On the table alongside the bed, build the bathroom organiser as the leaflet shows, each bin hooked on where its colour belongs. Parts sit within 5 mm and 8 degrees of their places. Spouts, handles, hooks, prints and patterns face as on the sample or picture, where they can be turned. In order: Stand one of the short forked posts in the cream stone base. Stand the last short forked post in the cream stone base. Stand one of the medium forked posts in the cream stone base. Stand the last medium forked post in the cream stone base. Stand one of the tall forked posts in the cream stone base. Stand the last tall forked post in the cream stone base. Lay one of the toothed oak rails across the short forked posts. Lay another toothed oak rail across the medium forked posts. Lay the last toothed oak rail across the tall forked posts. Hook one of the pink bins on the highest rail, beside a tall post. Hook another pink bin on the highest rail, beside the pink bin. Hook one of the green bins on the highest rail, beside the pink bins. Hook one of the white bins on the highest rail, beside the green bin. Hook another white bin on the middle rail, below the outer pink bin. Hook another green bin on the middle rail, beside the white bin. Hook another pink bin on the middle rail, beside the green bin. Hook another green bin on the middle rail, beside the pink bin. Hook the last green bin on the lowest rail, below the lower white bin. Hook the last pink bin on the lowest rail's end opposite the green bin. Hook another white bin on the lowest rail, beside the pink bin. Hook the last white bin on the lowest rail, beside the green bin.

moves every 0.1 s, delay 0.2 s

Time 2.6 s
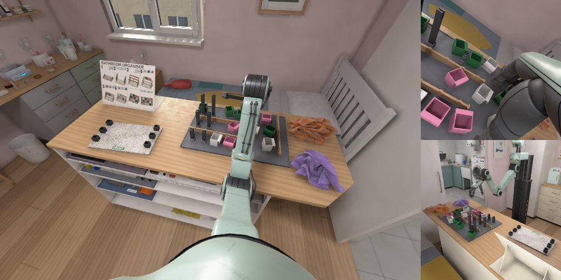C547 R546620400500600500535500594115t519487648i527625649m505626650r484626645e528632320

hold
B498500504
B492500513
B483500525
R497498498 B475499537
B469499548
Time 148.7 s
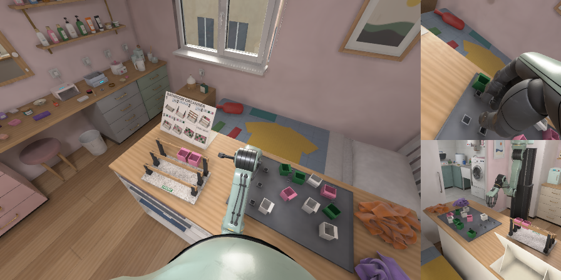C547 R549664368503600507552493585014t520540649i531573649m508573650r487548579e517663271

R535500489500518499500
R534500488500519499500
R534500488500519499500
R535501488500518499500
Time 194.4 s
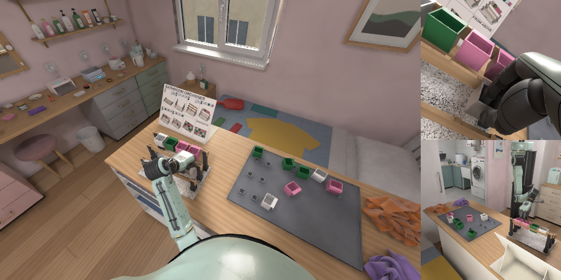C547 R474674369505599511550488586007t519542649i531567650m509569650r487551568e496663269

Rt500501500m499501500r500499506
R500498500r500499505
R501491500m499502500
R502482498i499501500
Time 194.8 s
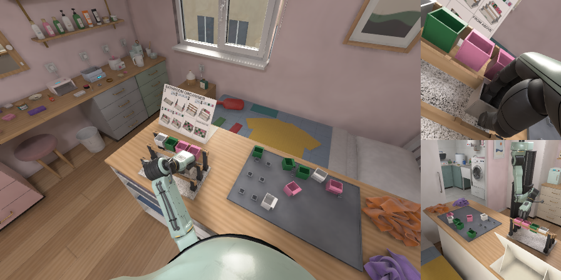C547 R474674369505599511550488586013t519540649i531572650m508571650r487549577e496663269

R508476488499502500500m500501500r500500501
R518475478499504500500
R533482482500507500500
R546492492500511500500
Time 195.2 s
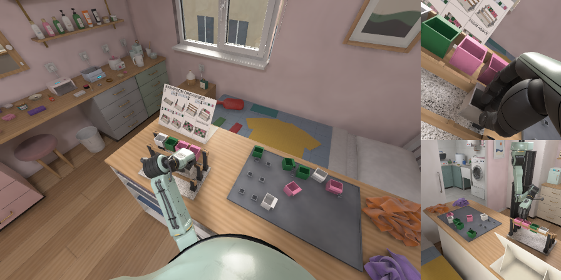C547 R475667367506599511551488585014t519540649i530573650m508573650r487549579e495662271

R551499502499514500500
R552503509499515500500
R551505512499514500500
R550506513499514499500
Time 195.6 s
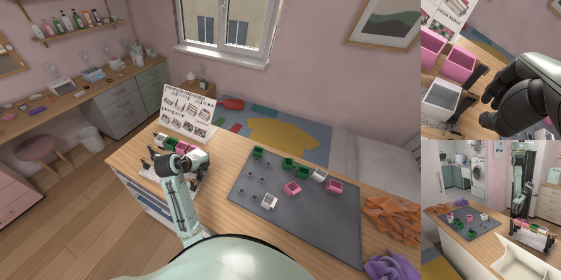C547 R493662363506599510563488577014t519540649i530573650m508573650r487549580e499663270

R551507513500514499500
R551508514500514499500
R550508515500514499500
R550507515500514499500
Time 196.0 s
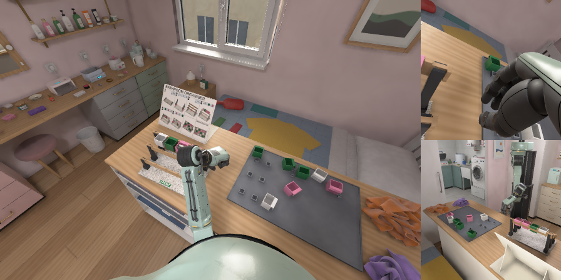C547 R515665368508599507578490562014t519540649i530573650m508573650r487549580e504662274

R550508515500514500500
R550508515500513500500
R550508515500513499500
R550509515500513499500
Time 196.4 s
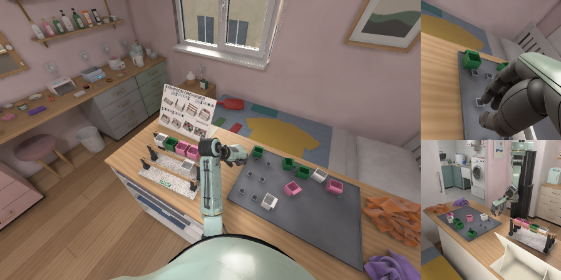C547 R537668374508600504589491544014t519540649i530573650m508573650r487549580e509660281

R550509515501513499500
R550508515501513499500
R550508515500513500500
R550509515500513500500
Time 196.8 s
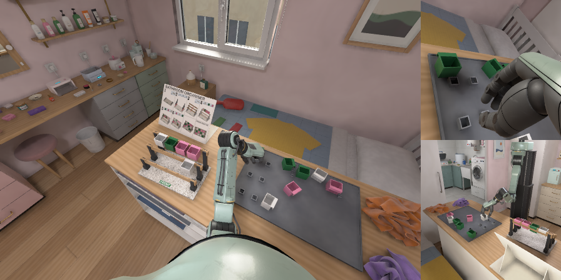C547 R559672380509600502596491526014t519540649i530573650m508573650r487549580e516656290

R551509515501512499500
R551509515501512499500
R549509514501512500500
R547509514501512500500
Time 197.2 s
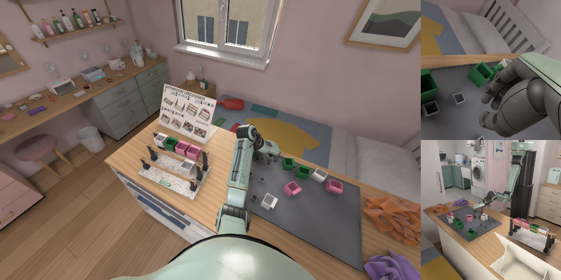C547 R581676387509600500599491507014t519540649i530573650m508573650r487549580e525648301

R542508512500510500500
R536507510500508499500
R531508509501508499500
R525509507501506499500
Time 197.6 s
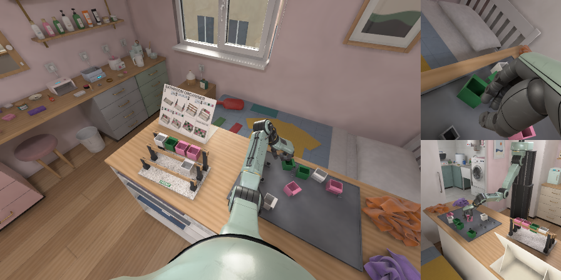C547 R602680392508600498599492489014t519540649i530573650m508573650r487549580e536637312

R519510505501504500500
R510507503
hold
R499500501500500499500
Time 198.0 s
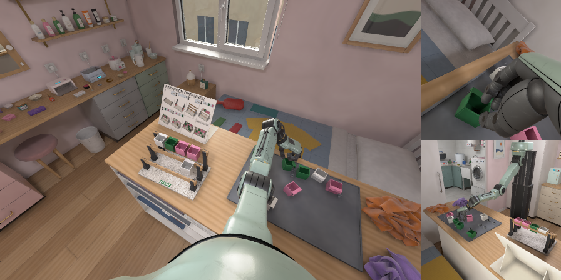C547 R613684395508600498598492480014t519540649i530573650m508573650r487549580e543626320

R499500500
hold
R500502500
R501510500
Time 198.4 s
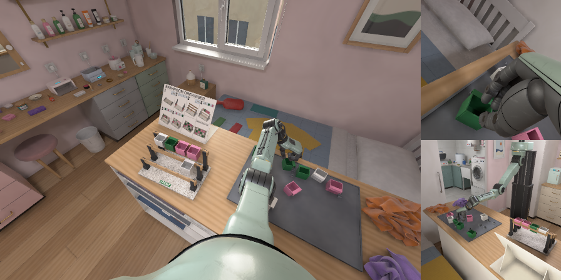C547 R614684396509600498598491480014t519540649i530573650m508573650r487549580e543625320

R500518499
R500520499500499501500
R500518500t500502500i500497500m501499500
R500514500t500505500i500494500m501496500
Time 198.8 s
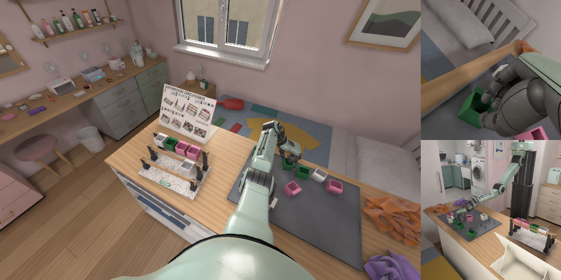C547 R614689396509600498598491480014t519540649i530573650m508573650r487549580e543624321

R500510500t500505500i500494500
R500505500t500505500i500493499m500495500
Rt500505500i500494499m500495500
Rt500502500m500495500
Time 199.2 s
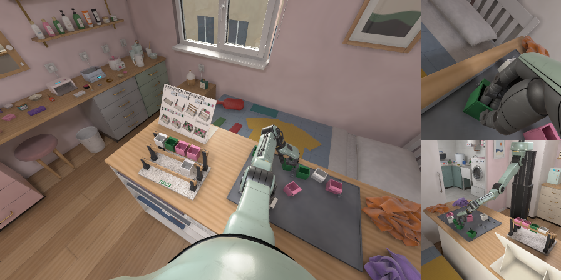C547 R614695395508600498598492480006t519544649i530568650m509570650r487549580e544623321

Rt500499500i501500500m500495500
Rt500505498i500498499m499499499
Rt501511496i499496498m499498498r500500497
R499498500t502516495i498494498m499496497r500500496
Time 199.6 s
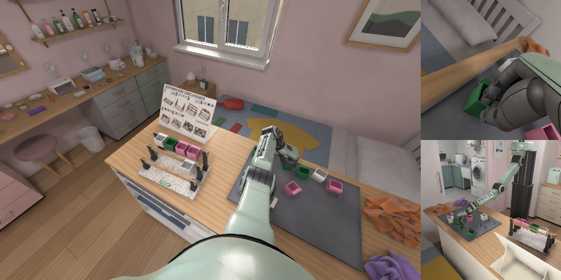C547 R614695395508600498598492480001t519545649i531564650m509565650r487549580e544623322

R500490500t502515495i498493498m500494497
R499481500r500500497
R495477495r500500497
R489478490500499500500r500500497
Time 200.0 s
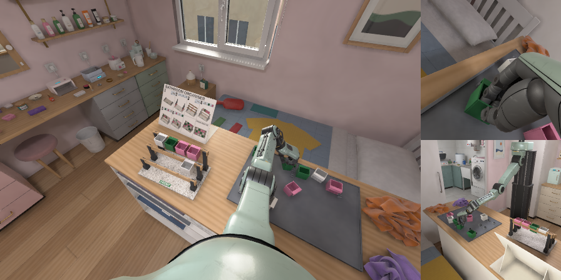C547 R614694395508600498598492481000t519548648i531564650m508566649r487549576e544624321

R474480494500497500500r500500497
R459482503500494500500r500501497
R451484513500492499500
R451485520499491499500r500501497
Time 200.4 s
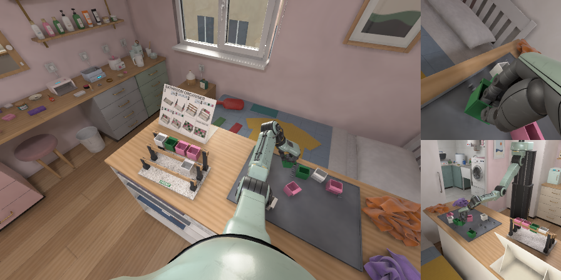C547 R608684393508600499598492483000t519548648i531564650m509566649r487549573e539632316

R452485523499491500500
R453485523500491501500
R452485521500490501500i498493497r500501498
R451484520500490500500
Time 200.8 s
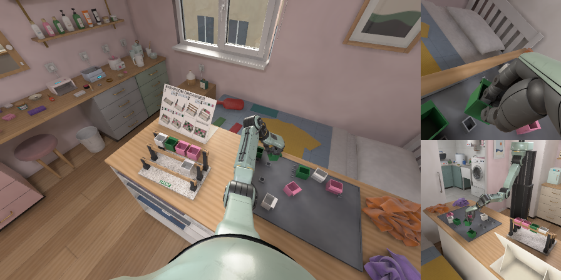C547 R587677401509600500599491495000t519548648i531564650m509566649r487550569e529636316

R450484518500490500500
R450485516500490501500
R450485514500489501500
R449484512500489500500
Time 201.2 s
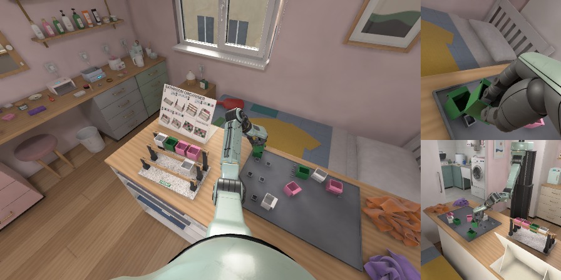C547 R565670410509600501599491511000t519548648i530564650m509566649r487551567e519635318

R448484508500489500500
R448485505500489501500
R448485502500489501500
R448484500500489500500
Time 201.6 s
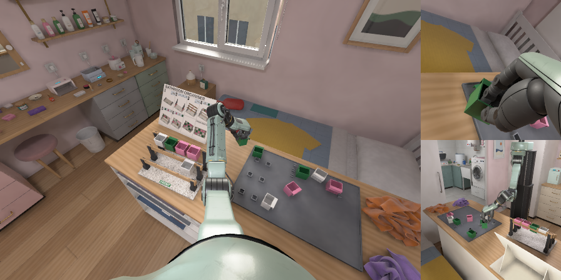C547 R542663415509600503596491527000t519548648i530564650m509566649r487551567e509635319

R449484497500488500500
R449484494500488501500
R449484490500488501500t501513496m499494497r500501500
R449485486499488500500
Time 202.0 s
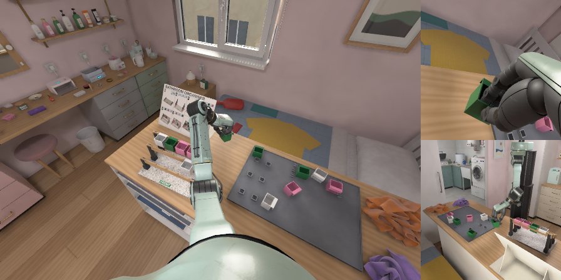C547 R519656415508600504590491543000t519548648i530564650m509566649r487551567e500636317

R451485482499488500500
R452485480500488500500
R453486476500488501500
R455487472499487501500
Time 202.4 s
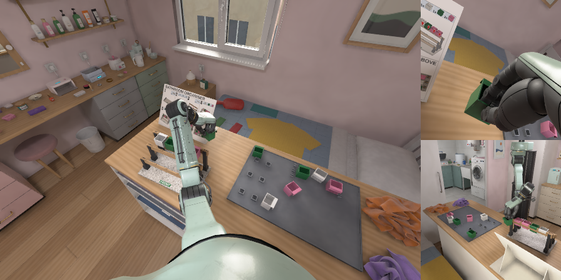C547 R497650409507600505580491559000t519547648i530564650m508566649r487552567e491639313

R457488469499487500500
R459490466500488500500
R462493463500487500500
R465498461499487500500
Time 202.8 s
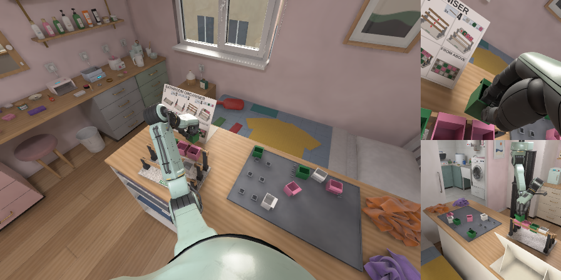C547 R476644397506600507567491574000t519547648i530564650m508566649r487552567e483642306

R470512463499489501500
R476527468499491501500
R486537480499494500500
R495541492
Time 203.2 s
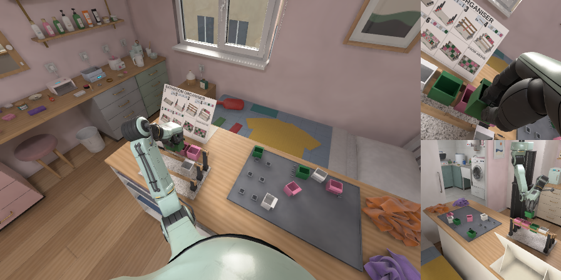C547 R461644381504600508552491585000t519547649i530564650m508566649r487552567e479648295

R500536498
R501528500
R500519500
R500513499
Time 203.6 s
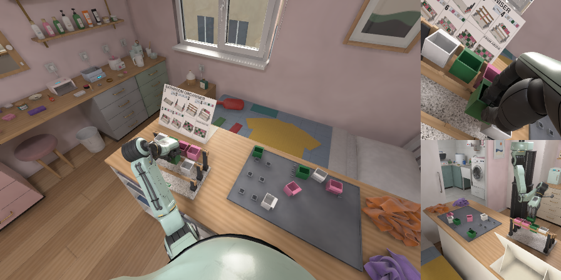C547 R457660375504600508548491587000t519547649i530564650m508566649r487552567e483655284

R500506500
hold
hold
R500500500
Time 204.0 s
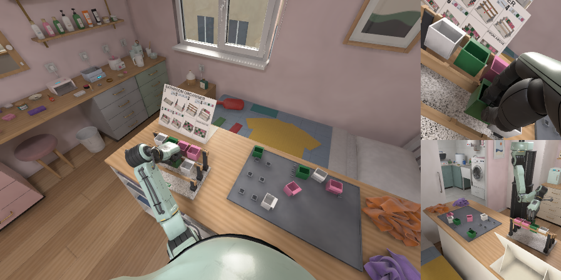C547 R457666375504600508548491587000t519547649i530564650m508566649r487552567e485657281

hold
R501502500502500500500
R503505501504500501500
R504507502504501501500
R503506503504501500500
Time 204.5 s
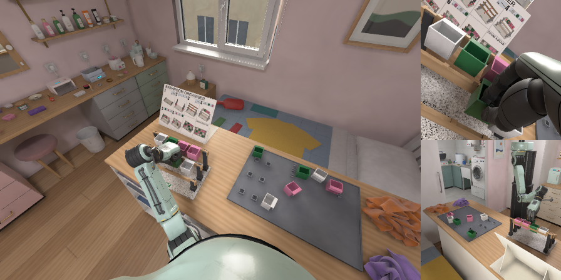C547 R457667376504600509548490587000t519547649i530564650m508566649r487552567e485657281

R502507503
R501508501
R500508501
R500508500
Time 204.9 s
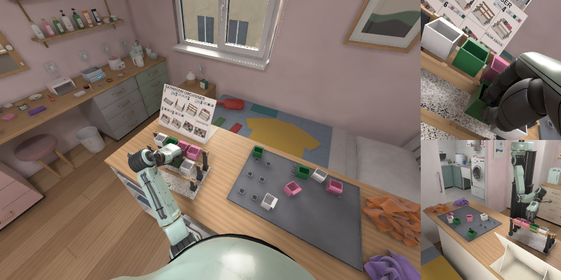C547 R458670377504599514549486586000t519547649i530564650m508566649r487552567e487659278

R500507499
R500505499
hold
hold
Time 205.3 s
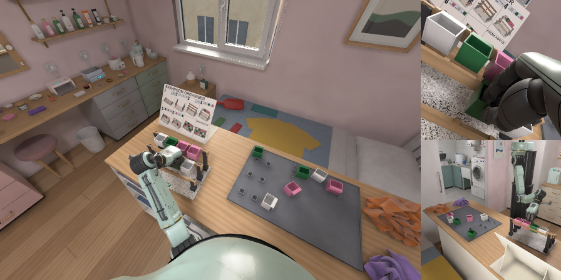C547 R458673377504599514549486586000t519547649i530564650m508566649r487552567e488659277

hold
R500498500
R500496500
R501495501498500502500
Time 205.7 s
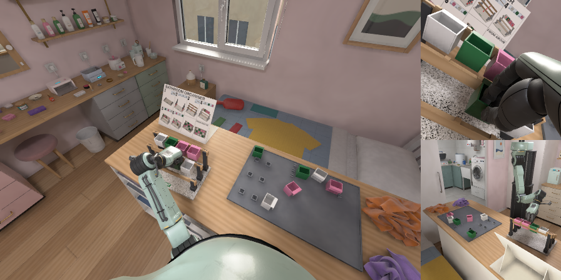C547 R458674377504599514549486586000t519547649i530564650m508566649r487552567e488659276

R502496501496500503500
hold
R500500501499500501500
R499502500
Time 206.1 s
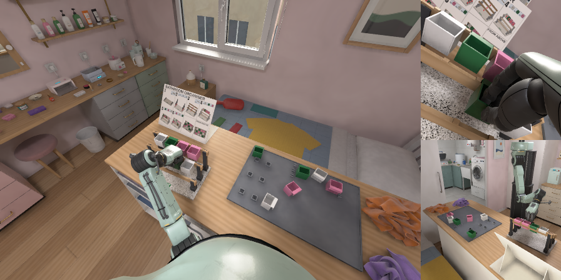C547 R458672377501599511549490587000t519547649i530564650m508566649r487552567e488659278

R500503500
R500504500
R500503500
R500502500
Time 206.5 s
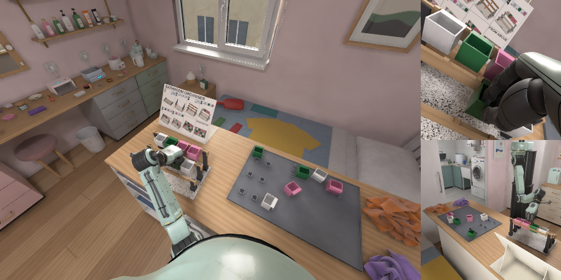C547 R458673377501600510549491587000t519547649i530564650m508566649r487552567e488659278

hold
hold
Rt501509497i499494498m499496499
Rt500503499i500498499m500499499
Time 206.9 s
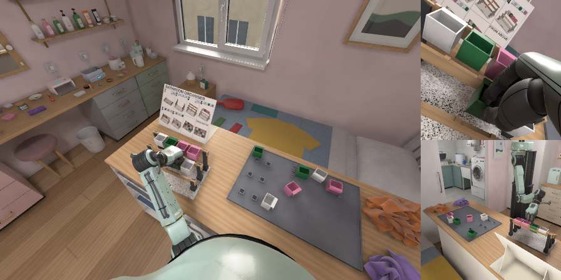C547 R458674377501599510549491587000t519547649i530564650m508565649r487552567e488659278

Rt500499500i500501500m500501500
hold
Ri500501500m500501500
Rt500499500i500501500m500501500
Rt500497500i500503500m500503500
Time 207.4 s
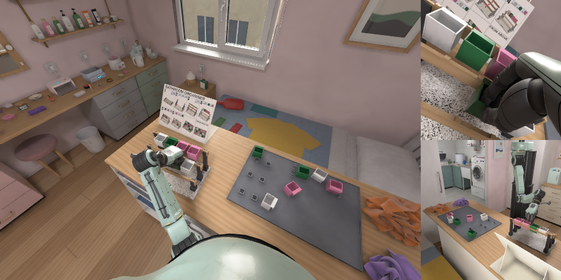C547 R458674377501599510549491587002t519545649i530565650m508567649r487552567e488659278

Rt500494499i500507500m500505500r500499504
Rr500497507
Rt501498500m500504501r500497508
R500498500t501499500i500502500m500505501r500498507
R501490500m500505501r500500505
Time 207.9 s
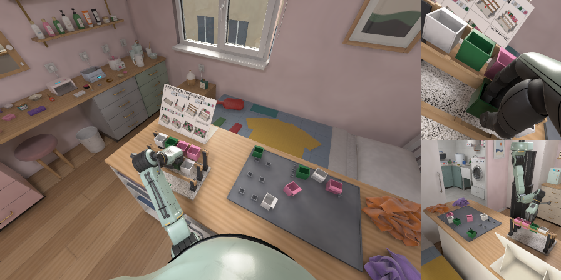C547 R458674377501599510549491587012t518540648i530571650m508570649r487549572e488659278

R502480498m500505501
R508471489m500501500r500500502
R516468478m500498500
R529473476499503499500
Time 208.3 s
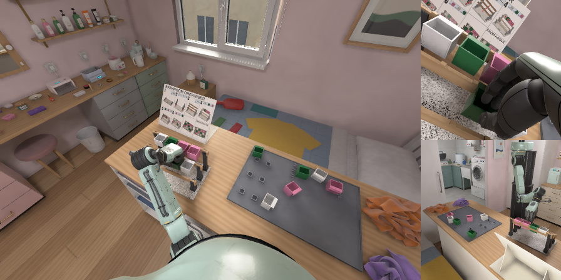C547 R459668376500599510549491587015t519539648i530573650m508575650r487549578e488658279

R542481479499505498500
R550491485498506498500
R553500489498506498500t500500501
R554504493498507497500
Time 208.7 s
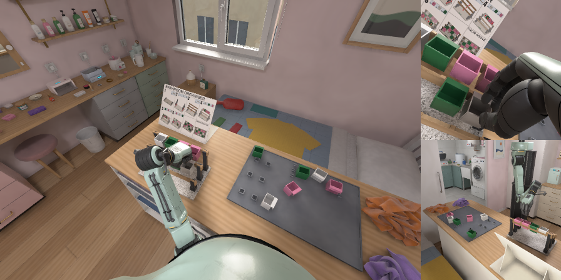C547 R473657367502599510553490584014t519540648i530573650m508573650r487548579e491660277

R554506494498507497500
R553507495498507498500
R554508496498507498500
R554509497498507497500
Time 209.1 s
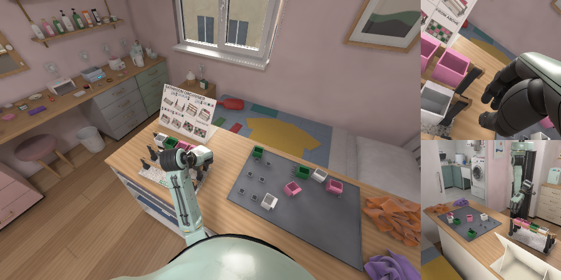C547 R497659363505600507561491579014t519539649i530573650m508573650r487548579e499662273

R553509498499507497500
R552510498499507497500
R553510498499507497500
R553510499499506498500
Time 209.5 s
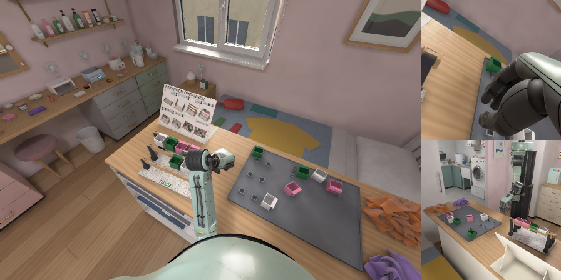C547 R521663362508600504568492572014t519540649i530573650m508573650r487548579e506664270

R553510500498506498500
R553511500498507498500
R553510500499507498500
R553510500499506497500
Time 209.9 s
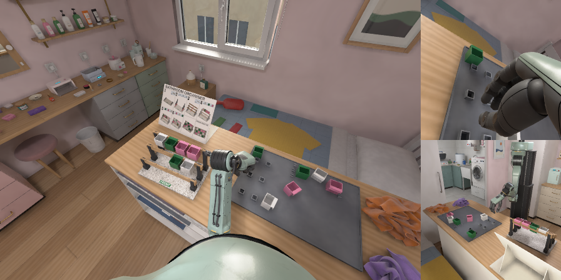C547 R544667361511599500575492566014t519540649i530573650m508573650r487548579e511664269

R553511500499506497500
R553511500499506498500
R553511500499506498500
R553511500498506498500
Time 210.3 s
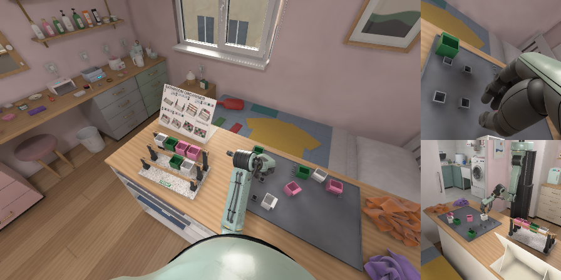C547 R568672361513599496581492559014t519540649i530573650m508573650r487548579e517663271

R553511500498506498500
R553511500499506498500
R553511499499506498500
R552512499499506498500
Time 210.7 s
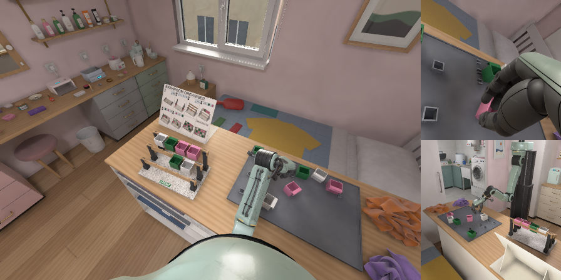C547 R591677360514599492586492551014t519540649i530573650m508573650r487548579e524661276

R549513499499506498500
R537513500499504498500
R523512500499502498500
R511507500
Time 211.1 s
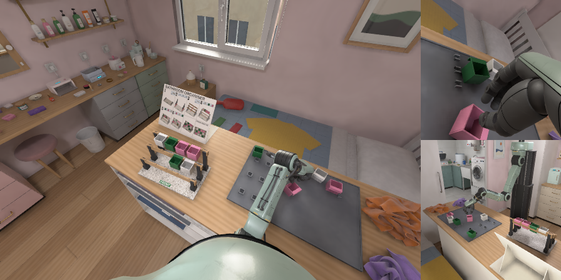C547 R613682359514598489590492544014t519540649i530573650m508573650r487548579e533657281

hold
hold
hold
hold
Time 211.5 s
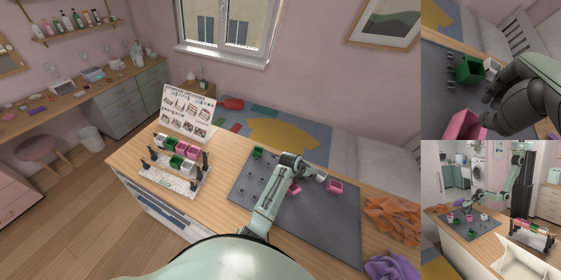C547 R617685359515598488590491543014t519540649i530573650m508573650r487548579e536656282

hold
R499509501
R499518501
R500520501
R500517501t500503500i500499500m500498500
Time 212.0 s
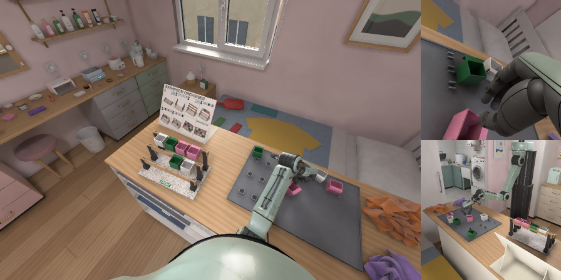C547 R617686360515598488590491543014t519540649i530573650m508573650r487548579e535656282

R500514500501501500500t500506500i500496500m500495500
R500510499t500506500
R500505499t500506500i500495500m500495500
Rt500506500i500495500m500495500
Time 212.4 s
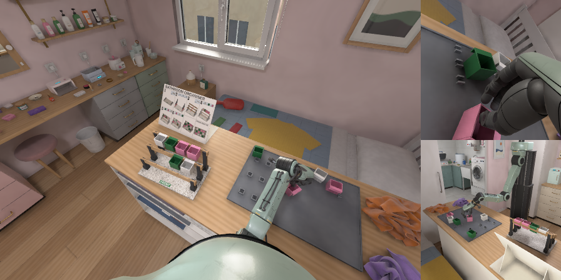C547 R617694360515598488590491542010t519542649i530571650m508571650r487548579e534657280

Ri500495500m500495500
Rt500500499i500495500m500500499
Rt501508497i500498499m500497498
Rt501513495i499497498m500495497r500500497
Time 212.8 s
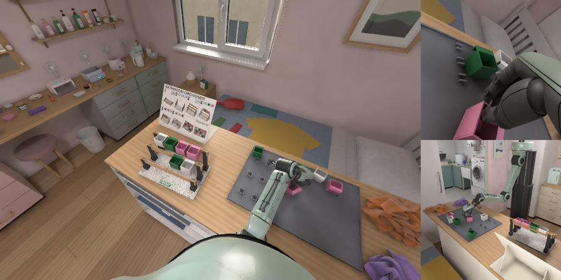C547 R617695360515598489590491542000t519547650i531566650m508566651r487548579e534657280

R499499500t502518494i498495497m499493497r500500496
R498490500500499499500
R494481501500498499500t501515495r500500497
R478478502500493500500i499493497r500500497
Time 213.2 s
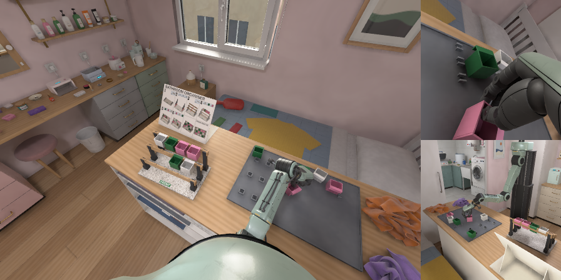C547 R617695360515598489590491542000t520549649i531566650m508566650r487548577e534657280

R462478503500487500500r500500497
R453480504500484500500r500501497
R450481504499483501500r500501497
R449482504499483501500
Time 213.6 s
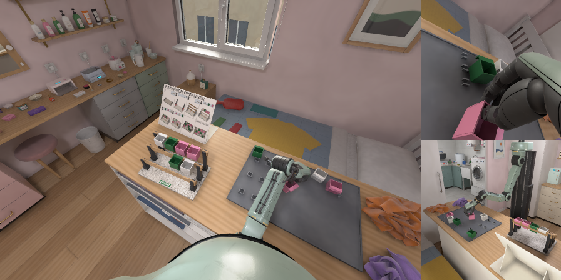C547 R608687361517598491585490552000t519549649i530566650m508566650r487549573e530659277

R449483505500483501500r500501497
R449483505500482501500
R449482504500482501500
R449482503499482501500r500502499
